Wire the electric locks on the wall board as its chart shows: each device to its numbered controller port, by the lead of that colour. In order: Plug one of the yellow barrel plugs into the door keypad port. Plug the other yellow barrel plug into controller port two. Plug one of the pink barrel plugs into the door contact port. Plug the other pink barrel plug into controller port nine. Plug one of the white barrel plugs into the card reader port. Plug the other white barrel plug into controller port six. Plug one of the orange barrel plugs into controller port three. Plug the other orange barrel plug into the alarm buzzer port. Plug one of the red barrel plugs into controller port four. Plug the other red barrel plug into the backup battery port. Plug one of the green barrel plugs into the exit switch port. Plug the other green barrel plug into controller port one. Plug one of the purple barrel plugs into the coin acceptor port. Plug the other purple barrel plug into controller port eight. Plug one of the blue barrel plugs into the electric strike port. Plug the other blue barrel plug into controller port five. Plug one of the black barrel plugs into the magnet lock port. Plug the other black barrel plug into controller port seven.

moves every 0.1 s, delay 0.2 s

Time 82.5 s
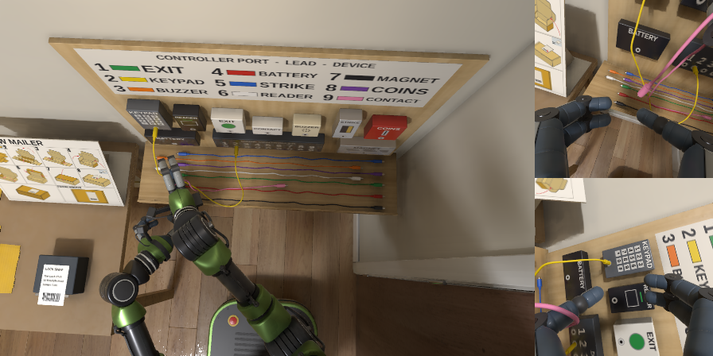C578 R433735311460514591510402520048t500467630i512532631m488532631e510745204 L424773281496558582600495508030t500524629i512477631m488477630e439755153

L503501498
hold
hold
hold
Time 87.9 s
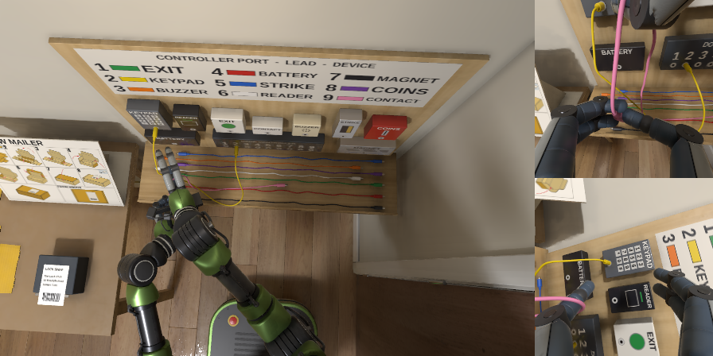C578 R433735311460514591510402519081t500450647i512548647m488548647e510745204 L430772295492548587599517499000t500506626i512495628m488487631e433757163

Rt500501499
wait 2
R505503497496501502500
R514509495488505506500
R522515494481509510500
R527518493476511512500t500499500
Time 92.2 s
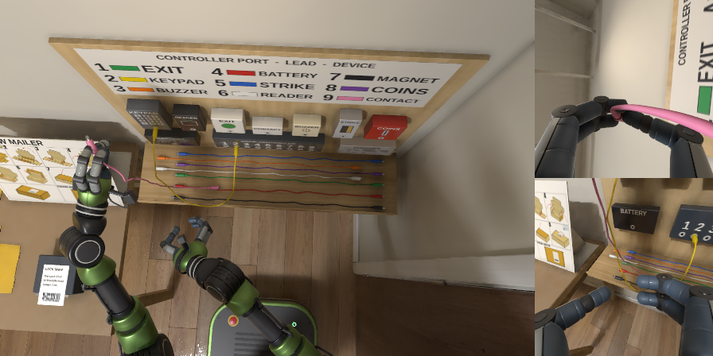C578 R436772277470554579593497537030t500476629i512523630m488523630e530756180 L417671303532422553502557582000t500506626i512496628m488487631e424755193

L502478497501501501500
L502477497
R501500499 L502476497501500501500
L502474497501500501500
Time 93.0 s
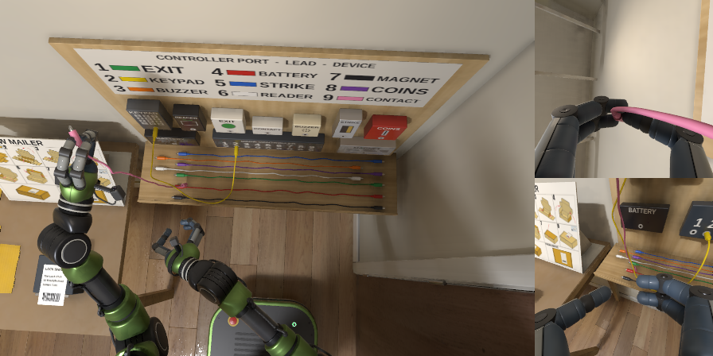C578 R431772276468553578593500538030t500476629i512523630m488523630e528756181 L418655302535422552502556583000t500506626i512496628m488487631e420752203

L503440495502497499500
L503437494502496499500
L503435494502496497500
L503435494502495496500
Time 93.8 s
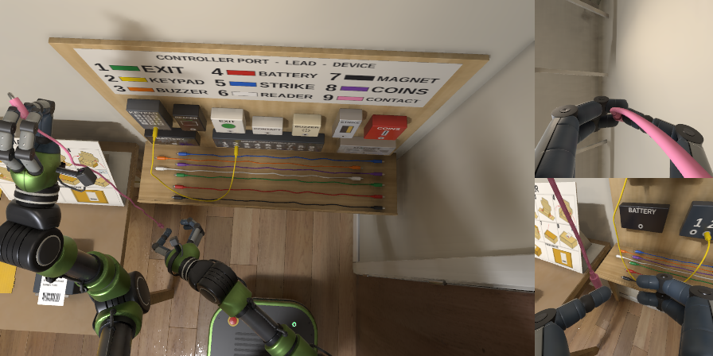C578 R431772276468553578593500538030t500476629i512523630m488523630e528756181 L418616300527418550498552586000t500506626i512496628m488487631e412735232

hold
hold
hold
hold
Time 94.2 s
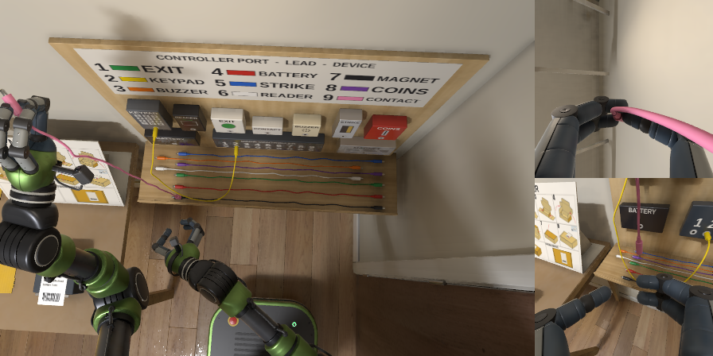C578 R431772276468554578593500538030t500476629i512523630m488523630e528756181 L418616300527418550497552586000t500506626i512496628m488487631e412734233

hold
hold
hold
hold
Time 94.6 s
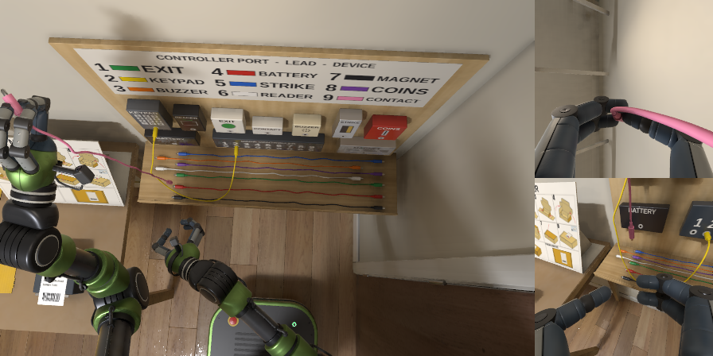C578 R431772276468554578593500538030t500476629i512523630m488523630e528756181 L418616300527418550497552586000t500506626i512496628m488487631e412734233

hold
hold
hold
hold
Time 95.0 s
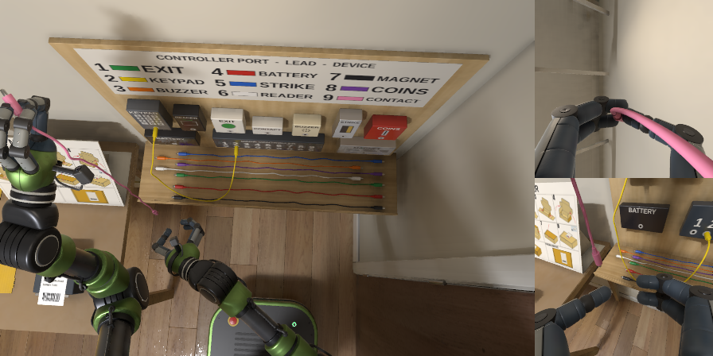C578 R431772276468554578593500538030t500476629i512523630m488523630e528756181 L418616300527418550497552586000t500506626i512496628m488487631e412734233

hold
hold
hold
hold
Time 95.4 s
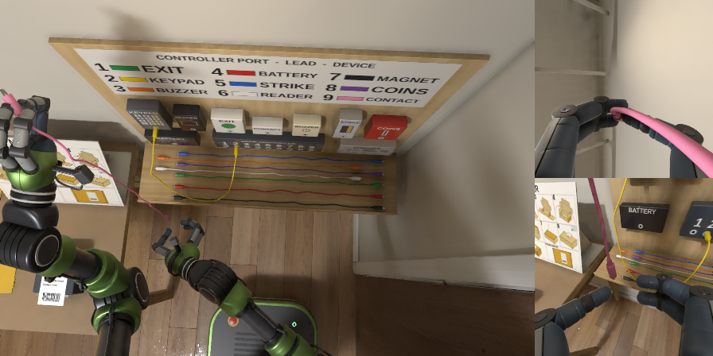C578 R431772276468554578593500538030t500476629i512523630m488523630e528756181 L418616300527418550497552586000t500506626i512496628m488487631e412734233

hold
hold
hold
hold
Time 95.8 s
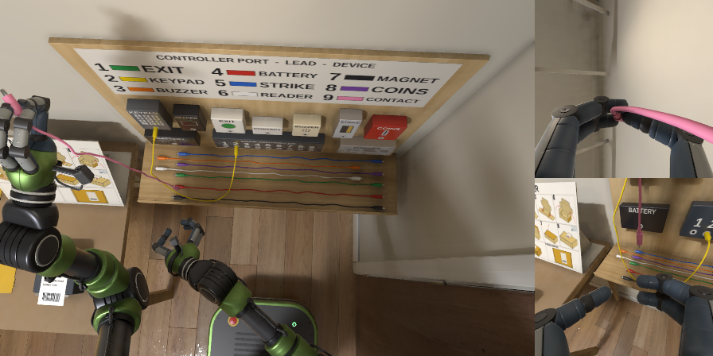C578 R431772276468554578593500538030t500476629i512523630m488523630e528756181 L418616300527418550497552586000t500506626i512496628m488487631e412734233

hold
hold
hold
hold
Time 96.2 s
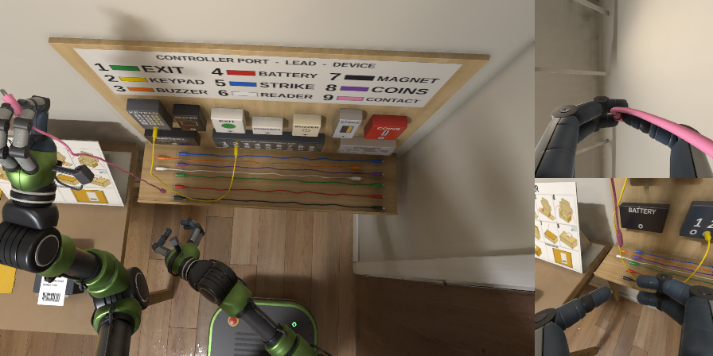C578 R431772276468554578593500538030t500476629i512523630m488523630e528756181 L418616300527418550497552586000t500506626i512496628m488487631e412734233

hold
hold
hold
hold
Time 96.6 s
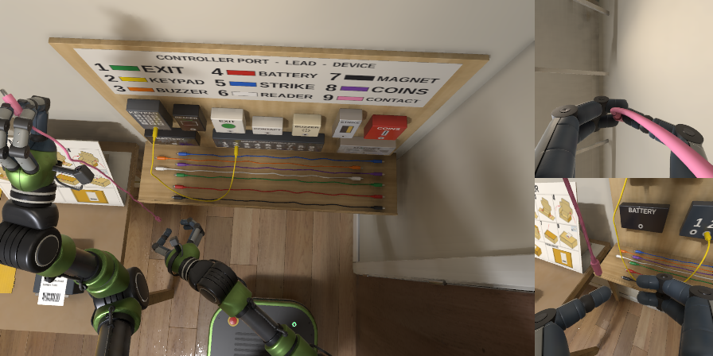C578 R431772276468554578593500538030t500476629i512523630m488523630e528756181 L418616300527418550497552586000t500506626i512496628m488487631e412734233

hold
hold
hold
hold
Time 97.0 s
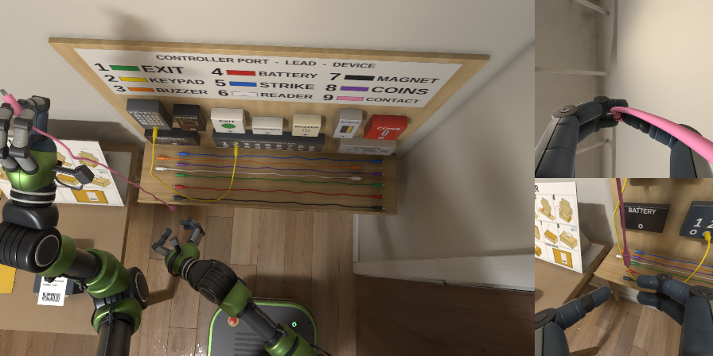C578 R431772276468554578593500538030t500476629i512523630m488523630e528756181 L418616300527418550497552586000t500506626i512496628m488487631e412734233

hold
hold
hold
hold
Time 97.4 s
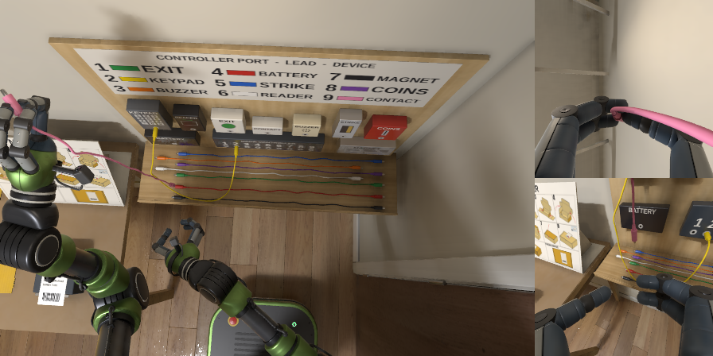C578 R431772276468554578593500538030t500476629i512523630m488523630e528756181 L418616300527418550497552586000t500506626i512496628m488487631e412734233

hold
hold
hold
hold
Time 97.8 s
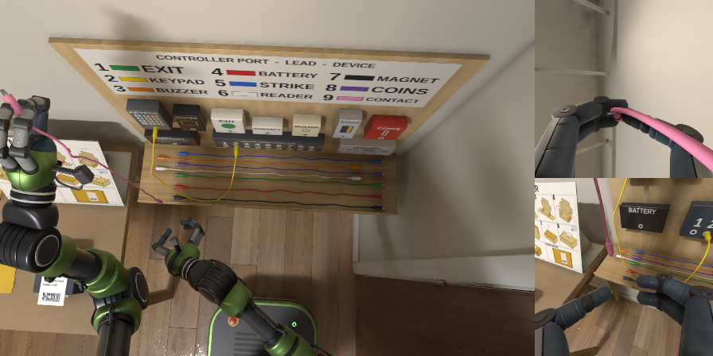C578 R431772276468554578593500538030t500476629i512523630m488523630e528756181 L418616300527418550497552586000t500506626i512496628m488487631e412734233

hold
hold
hold
hold
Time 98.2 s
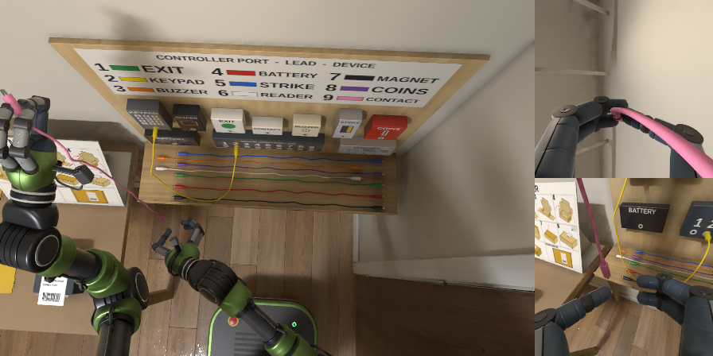C578 R431772276468554578593500538030t500476629i512523630m488523630e528756181 L418616300527418550497552586000t500506626i512496628m488487631e412734233

hold
hold
hold
hold
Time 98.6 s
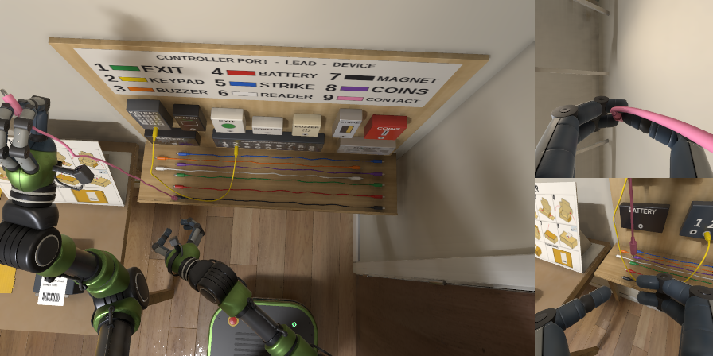C578 R431772276468554578593500538030t500476629i512523630m488523630e528756181 L418616300527418550497552586000t500506626i512496628m488487631e412734233

hold
hold
hold
hold
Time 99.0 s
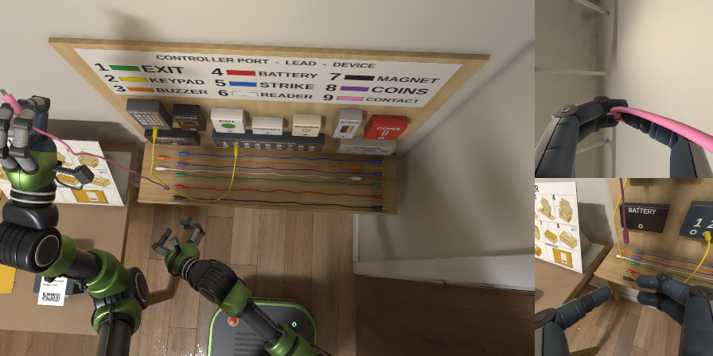C578 R431772276468554578593500538030t500476629i512523630m488523630e528756181 L418616300527418550497552586000t500506626i512496628m488487631e412734233

hold
hold
hold
hold
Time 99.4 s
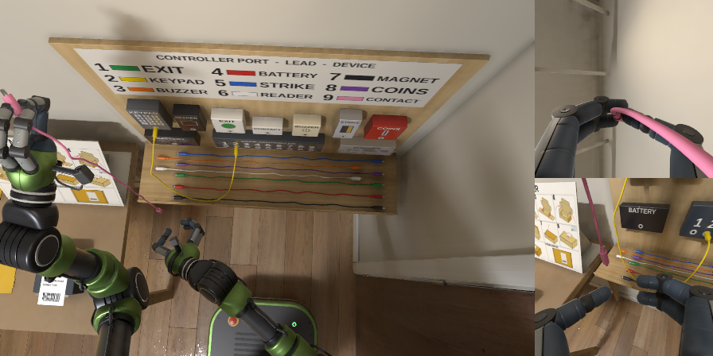C578 R431772276468554578593500538030t500476629i512523630m488523630e528756181 L418616300527418550497552586000t500506626i512496628m488487631e412734233

hold
hold
hold
hold
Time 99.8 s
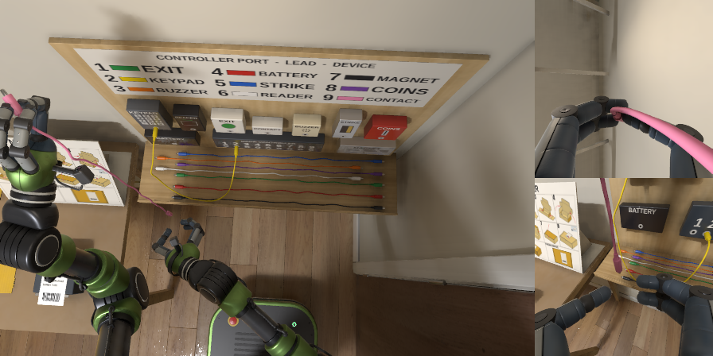C578 R431772276468554578593500538030t500476629i512523630m488523630e528756181 L418616300527418550497552586000t500506626i512496628m488487631e412734233

hold
hold
hold
hold
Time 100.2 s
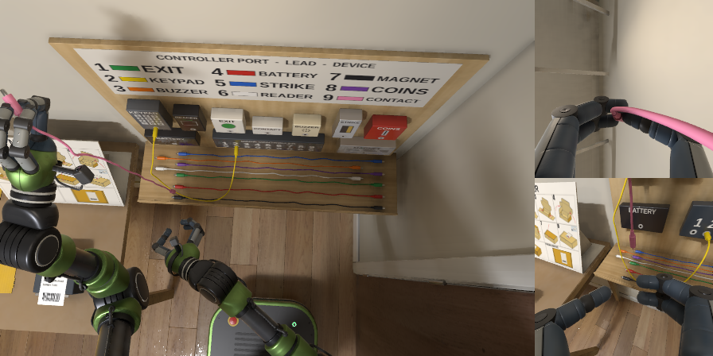C578 R431772276468554578593500538030t500476629i512523630m488523630e528756181 L418616300527418550497552586000t500506626i512496628m488487631e412734233

hold
hold
hold
hold
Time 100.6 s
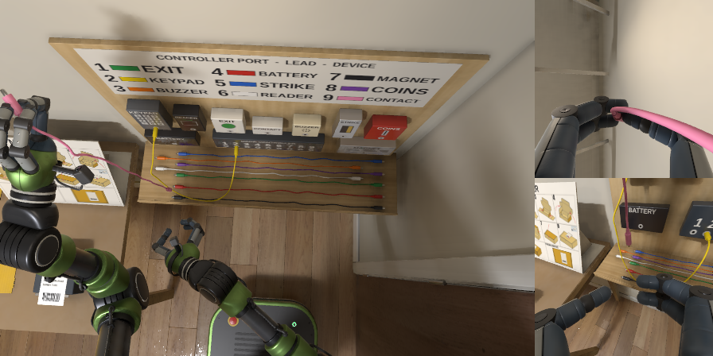C578 R431772276468554578593500538030t500476629i512523630m488523630e528756181 L418616300527418550497552586000t500506626i512496628m488487631e412734233

hold
hold
hold
hold
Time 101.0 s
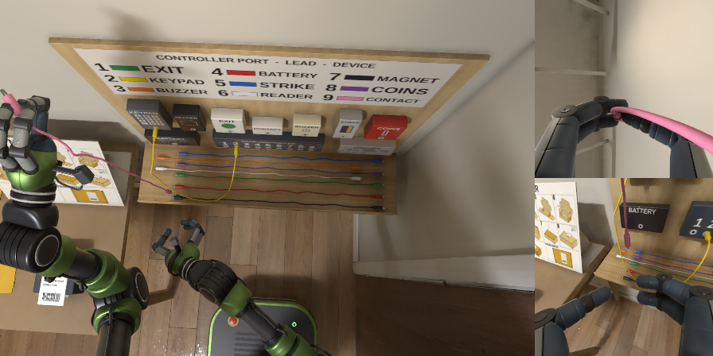C578 R431772276468554578593500538030t500476629i512523630m488523630e528756181 L418616300527418550497552586000t500506626i512496628m488487631e412734233

hold
hold
hold
hold
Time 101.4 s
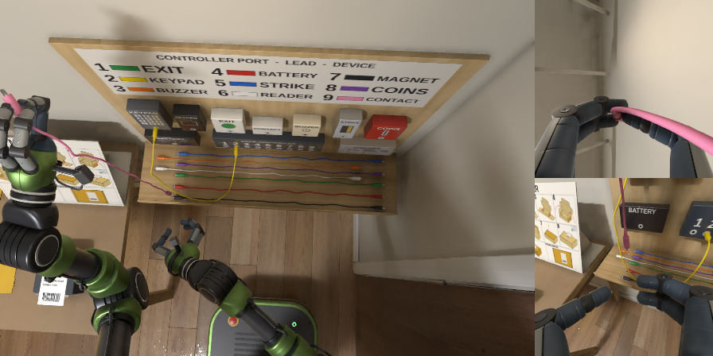C578 R431772276468554578593500538030t500476629i512523630m488523630e528756181 L418616300527418550497552586000t500506626i512496628m488487631e412734233

hold
hold
hold
hold
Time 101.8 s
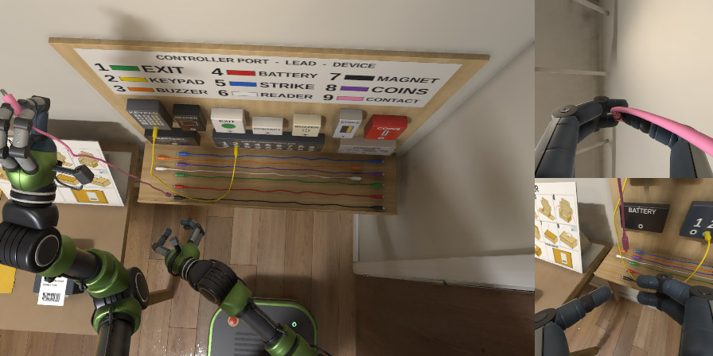C578 R431772276468554578593500538030t500476629i512523630m488523630e528756181 L418616300527418550497552586000t500506626i512496628m488487631e412734233

hold
hold
hold
hold
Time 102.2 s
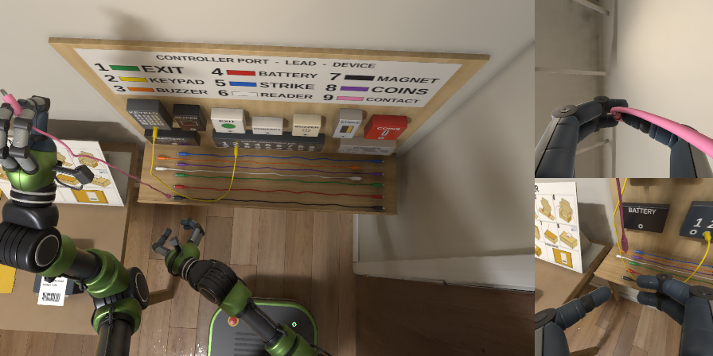C578 R431772276468554578593500538030t500476629i512523630m488523630e528756181 L418616300527418550497552586000t500506626i512496628m488487631e412734233

hold
hold
hold
hold
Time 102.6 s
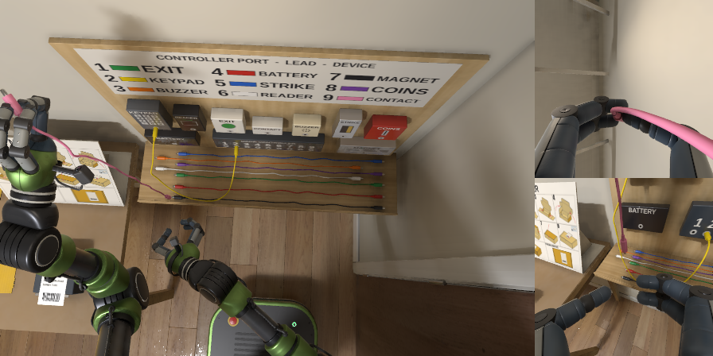C578 R431772276468554578593500538030t500476629i512523630m488523630e528756181 L418616300527418550497552586000t500506626i512496628m488487631e412734233

hold
hold
hold
hold
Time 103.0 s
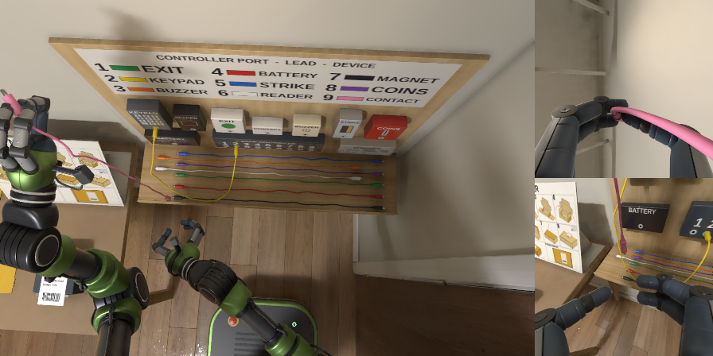C578 R431772276468554578593500538030t500476629i512523630m488523630e528756181 L418616300527418550497552586000t500506626i512496628m488487631e412734233

hold
hold
hold
hold
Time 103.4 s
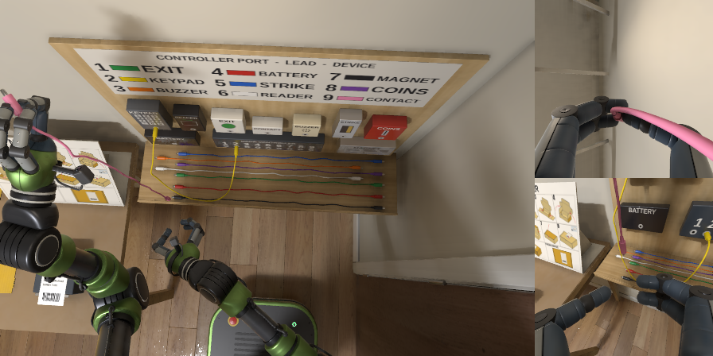C578 R431772276468554578593500538030t500476629i512523630m488523630e528756181 L418616300527418550497552586000t500506626i512496628m488487631e412734233

hold
hold
hold
R498498505501500499500
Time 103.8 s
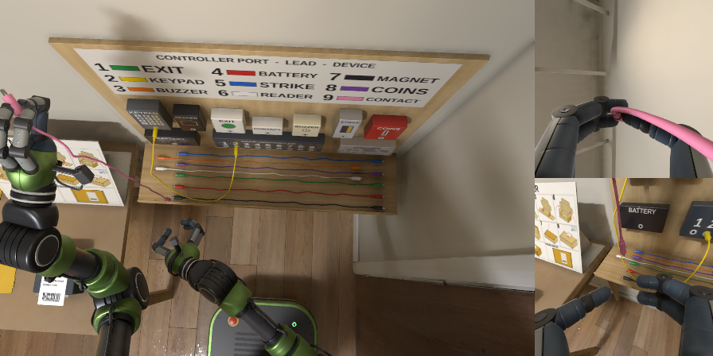C578 R431772276468554578593500538030t500476629i512523630m488523630e528756181 L418616300527418550497552586000t500506626i512496628m488487631e412734233

R496498511502500498500t500502499i500498499m500498499
R494497517503500497500t500499500i500500501m500500501
R493497518503500497500t500502500i500499500m500499500
R493498518504500497500t500503499i500498499m500498499
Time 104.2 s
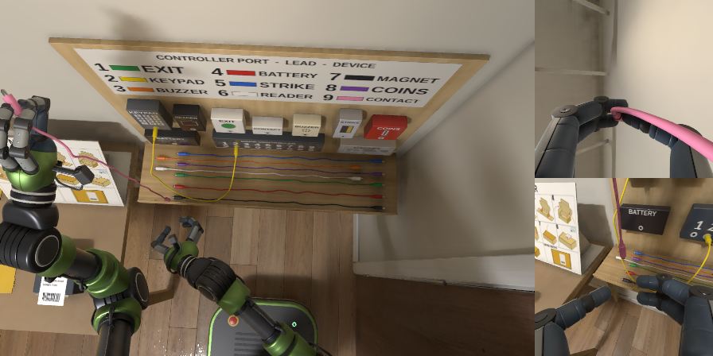C578 R430772279469553579593498538028t500477629i512522630m488522630e527755182 L418616300527418550497552586000t500506626i512496628m488487631e412734233

R493498518503500497500
R494498518503500497500t500499501i500500501m500500501
R494497517503500497500i500501501m500501501
R496498511
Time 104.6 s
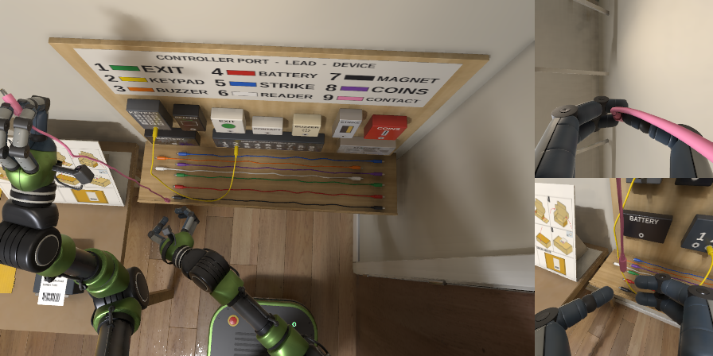C578 R427772286471551581592493537025t500479628i512521630m488521630e521753188 L418616300527418550497552586000t500506626i512496628m488487631e412734233

hold
hold
R501498500
hold
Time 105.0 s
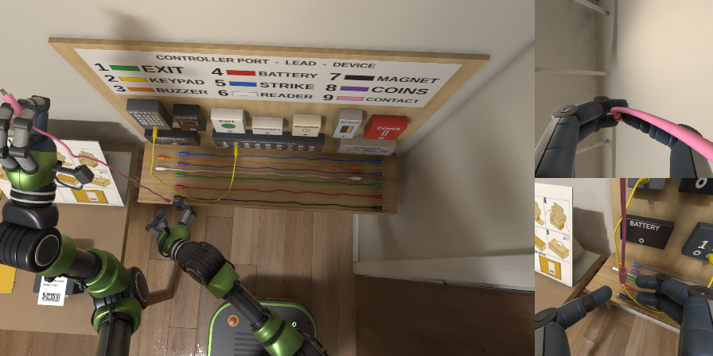C578 R426771289472550582592490537028t500477629i512522631m488522630e519752190 L418616300527418550497552586000t500506626i512496628m488487631e412734233

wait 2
R499499502501500500500t500501500
R497499506i500499500m500499500
R496500509502500500500
R495500510502500500500
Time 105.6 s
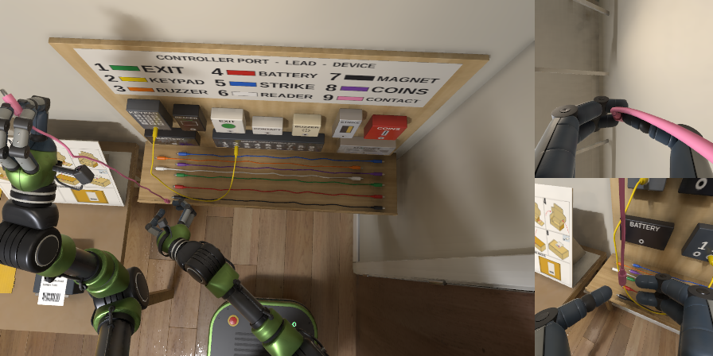C578 R426771290472550582592490537027t500477629i512522631m488522630e519752190 L418616300527418550497552586000t500506626i512496628m488487631e412734233

R495500510502500500500
R495499509
R497499506
hold
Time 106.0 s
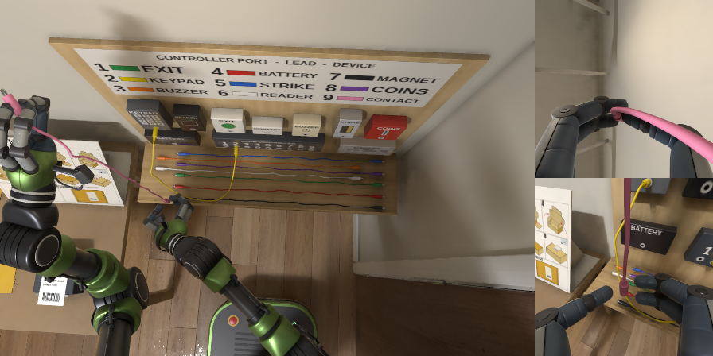C578 R424771294472548583592489537026t500478629i512521630m488521630e517751192 L418616300527418550497552586000t500506626i512496628m488487631e412734233

hold
Rt500504500i500496500m500496500
Rt500505500i500495500m500495500
Rt500505500i500495500m500495500
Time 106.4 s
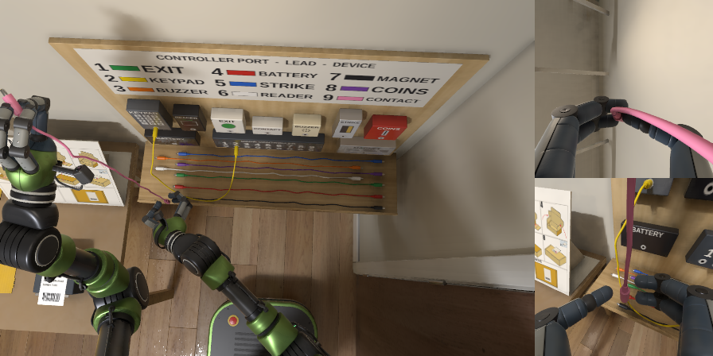C578 R423772295472548583592489537024t500479629i512520630m488520630e516750194 L418616300527418550497552586000t500506626i512496628m488487631e412734233

Rt500505500i500495500m500495500
Rt500505500i500495500m500495500
Rt500505500i500495500m500495500
Rt500505500i500495500m500495500
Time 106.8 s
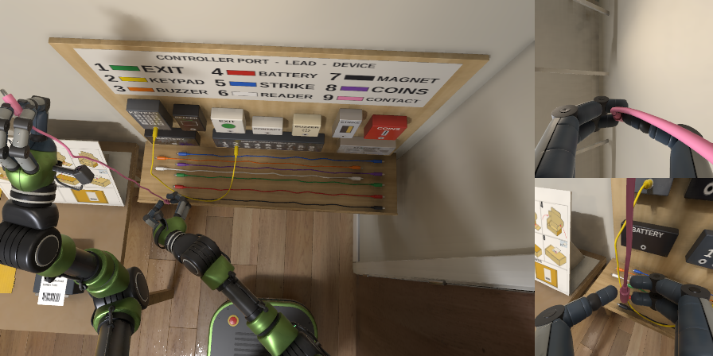C578 R423772295472548583592489537013t500485629i512515631m488515630e516750194 L418616300527418550497552586000t500506626i512496628m488487631e412734233

Rt500503500i500495500m500495500
Rt500499500i500495500m500501500
Rt500503498i500498499m500497498
Rt500510494i500496497m500493496
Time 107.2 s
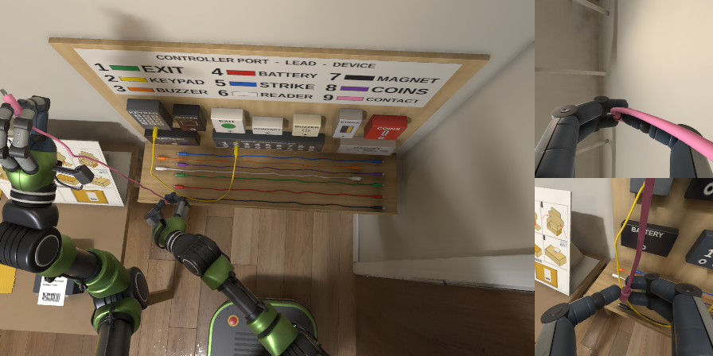C578 R423772295472548583592489537006t500488630i512509631m488511632e516750194 L418616300527418550497552586000t500506626i512496628m488487631e412734233

Rt500513492i500494496m500491495
Rt500510493i500494496m500491495
Rt500508495m500489494
Rt500507497i500496498
